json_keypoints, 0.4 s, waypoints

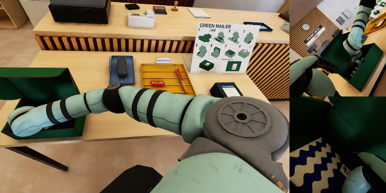R 567 37 790, 3 1 -100, 83 -55 2, 81, tips 13 -21 97, 18 100 97, 4 99 100. L 431 302 983, 23 -32 -92, -53 75 -40, 81, tips 13 10 103, 17 -89 104, 3 -89 105. Base. Head -41 46. Camera 121 -50 1356, 42 -45 -79, -64 -76 9
{"right": {"points": [563.1, 35.9, 910.1, 524.9, 64.5, 789.0, 608.7, 8.8, 791.2], "thumb": [13.1, -21.3, 97.3], "index": [17.9, 99.7, 97.0], "middle": [3.7, 98.6, 99.9]}, "left": {"points": [403.7, 341.1, 1093.2, 404.7, 340.0, 963.1, 457.7, 264.4, 1003.1], "thumb": [12.5, 10.5, 103.2], "index": [17.4, -89.3, 104.1], "middle": [3.1, -89.3, 105.5]}, "base": [0.0, 0.0, 0.000], "head": [-0.707, 0.810]}

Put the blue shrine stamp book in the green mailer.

{"right": {"points": [563.3, 34.1, 910.4, 525.1, 62.8, 789.4, 608.9, 7.1, 791.6], "thumb": [13.6, -21.9, 96.8], "index": [18.0, 100.4, 96.9], "middle": [3.7, 99.3, 99.9]}, "left": {"points": [403.7, 341.0, 1093.2, 404.7, 340.1, 963.1, 457.7, 264.4, 1002.9], "thumb": [12.6, 10.7, 103.4], "middle": [3.2, -89.5, 105.4]}, "base": [0.0, -0.4, 0.000]}
